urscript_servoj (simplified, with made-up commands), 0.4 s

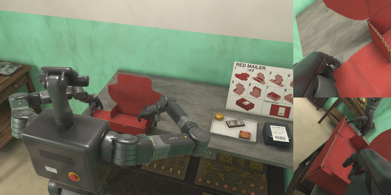R joints 65 48 -71 94 101 -57 -56, 482 -142 909, 14 7 -99, 3 100 8, 56, tips 15 -1 124, 15 94 125, 6 46 82, -10 40 66, -22 39 59. L joints 66 49 -79 95 57 -56 48, 530 209 859, -13 -13 -98, -99 10 12, 73, tips 15 12 123, 15 -107 123, 6 -43 74, -10 -40 66, -21 -39 60. Torso joints 317. Base. Camera -595 -537 1944, 75 28 -60, 33 -95 -3
right: servoj([1.1429, 0.8379, -1.2426, 1.6389, 1.7575, -0.9916, -0.9764])
right: rq_move(107)
right: set_thumb([0.015, -0.001, 0.124])
right: set_index([0.015, 0.094, 0.125])
right: set_middle([0.006, 0.046, 0.082])
right: set_ring([-0.010, 0.040, 0.066])
right: set_little([-0.022, 0.039, 0.059])
left: servoj([1.1538, 0.8570, -1.3738, 1.6514, 0.9943, -0.9772, 0.8346])
left: rq_move(61)
left: set_thumb([0.015, 0.012, 0.123])
left: set_index([0.015, -0.107, 0.123])
left: set_middle([0.006, -0.043, 0.074])
left: set_ring([-0.010, -0.040, 0.066])
left: set_little([-0.021, -0.039, 0.060])
set_torso([0.317])
set_base([0.000, 0.000, 0.0000])

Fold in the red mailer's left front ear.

right: servoj([1.2729, 0.7304, -1.2934, 1.6394, 1.6905, -1.0273, -0.8085])
right: rq_move(109)
right: set_middle([0.006, 0.044, 0.075])
right: set_little([-0.021, 0.040, 0.059])
left: servoj([1.1609, 0.9315, -1.3692, 1.8073, 0.8879, -0.9690, 1.0300])
left: rq_move(63)
left: set_thumb([0.015, 0.013, 0.123])
left: set_index([0.015, -0.106, 0.123])
left: set_little([-0.021, -0.040, 0.060])
set_torso([0.316])
set_base([0.000, 0.000, -0.0002])
